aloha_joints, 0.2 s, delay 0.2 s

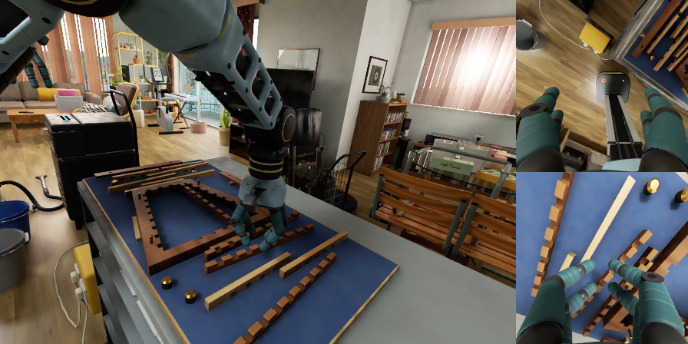R joints 43 120 -78 106 -74 56 75, 239 -586 80, 0 1 -100, 4 100 1, 17, tips 19 -17 131, 19 17 131, -19 16 131, -19 -16 131. L joints 118 47 -93 115 -65 98 -21, 385 143 308, 0 0 -100, 0 -100 0, 112, tips 19 66 131, 19 -66 131, -19 -66 131, -19 66 131. Torso joints 748. Base. Camera -172 -666 372, 91 21 -35, 25 -97 8
[2.067, 0.813, -1.619, 2.003, -1.128, 1.710, -0.358, 1.00, 0.019, 0.066, 0.131, 0.019, -0.066, 0.131, -0.019, -0.066, 0.131, -0.019, 0.066, 0.131, 0.748, 2.095, -1.353, 1.844, -1.284, 0.982, 1.312, 0.15, 0.019, -0.017, 0.131, 0.019, 0.017, 0.131, -0.019, 0.016, 0.131, -0.019, -0.016, 0.131, 0.748, 0.000, 0.000, 0.000]

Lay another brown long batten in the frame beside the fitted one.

[2.067, 0.813, -1.619, 2.002, -1.128, 1.711, -0.359, 1.00, 0.019, 0.066, 0.131, 0.019, -0.066, 0.131, -0.019, -0.066, 0.131, -0.019, 0.066, 0.131, 0.760, 2.151, -1.483, 1.680, -1.144, 0.944, 1.358, 0.15, 0.019, -0.016, 0.131, 0.019, 0.017, 0.131, -0.019, 0.016, 0.131, -0.019, -0.016, 0.130, 0.748, 0.000, 0.000, 0.000]
